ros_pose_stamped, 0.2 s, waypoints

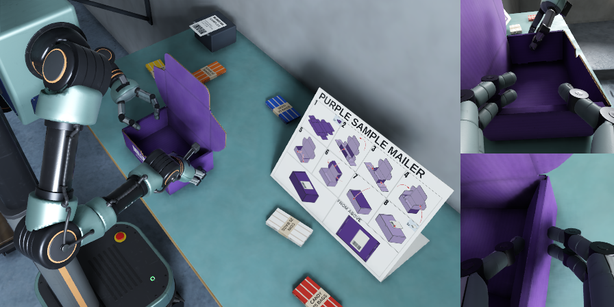R 306 -223 52, 56 32 -76, 19 -95 -26, 25, tips 0 -23 145, 12 19 146, -12 19 146. L 295 -14 87, 1 -94 -33, -99 4 -14, 50, tips 0 34 145, 12 -33 146, -12 -32 146. Base. Camera -157 -966 1150, 40 50 -77, 77 -63 0
right_pose: {position: {x: 0.3063, y: -0.2233, z: 0.0516}, orientation: {x: -0.937, y: -0.049, z: -0.309, w: 0.156}}
right_gripper: {position: 0.0253}
right_thumb: {thumb_x: 0.0000, thumb_y: -0.0231, thumb_z: 0.1449}
right_index: {index_x: 0.0115, index_y: 0.0194, index_z: 0.1459}
right_middle: {middle_x: -0.0115, middle_y: 0.0192, middle_z: 0.1458}
left_pose: {position: {x: 0.2954, y: -0.0145, z: 0.0868}, orientation: {x: 0.534, y: -0.618, z: 0.439, w: 0.375}}
left_gripper: {position: 0.0495}
left_thumb: {thumb_x: 0.0000, thumb_y: 0.0341, thumb_z: 0.1453}
left_index: {index_x: 0.0115, index_y: -0.0326, index_z: 0.1465}
left_middle: {middle_x: -0.0115, middle_y: -0.0324, middle_z: 0.1464}
base: {forward: 0.0000, left: 0.0000, turn_left: 0.000}

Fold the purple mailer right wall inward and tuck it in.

right_pose: {position: {x: 0.3069, y: -0.2217, z: 0.0445}, orientation: {x: -0.948, y: -0.029, z: -0.300, w: 0.099}}
right_gripper: {position: 0.0068}
right_thumb: {thumb_x: 0.0000, thumb_y: -0.0171, thumb_z: 0.1439}
right_index: {index_x: 0.0115, index_y: 0.0128, index_z: 0.1438}
right_middle: {middle_x: -0.0115, middle_y: 0.0132, middle_z: 0.1438}
left_pose: {position: {x: 0.2950, y: -0.0143, z: 0.0812}, orientation: {x: 0.533, y: -0.619, z: 0.441, w: 0.371}}
left_gripper: {position: 0.0513}
left_thumb: {thumb_x: 0.0000, thumb_y: 0.0361, thumb_z: 0.1459}
left_index: {index_x: 0.0115, index_y: -0.0329, index_z: 0.1465}
left_middle: {middle_x: -0.0115, middle_y: -0.0328, middle_z: 0.1462}
base: {forward: 0.0001, left: 0.0002, turn_left: 0.000}
